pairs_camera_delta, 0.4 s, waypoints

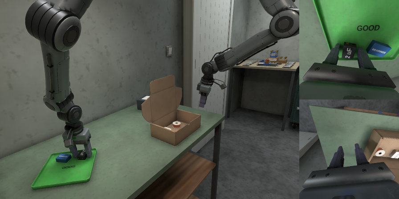R 302 23 1051, -7 90 44, -44 37 -82, 34. L -290 236 796, 6 89 46, -100 2 10, 53. Base. Camera 483, -6 -94 -32

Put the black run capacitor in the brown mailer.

R: position x=+0 y=+0 z=+0 rotation rx=+0.0 ry=+0.0 rz=+0.1 | L: position x=+0 y=+0 z=+0 rotation rx=-0.1 ry=+0.0 rz=+0.0 grip=-6
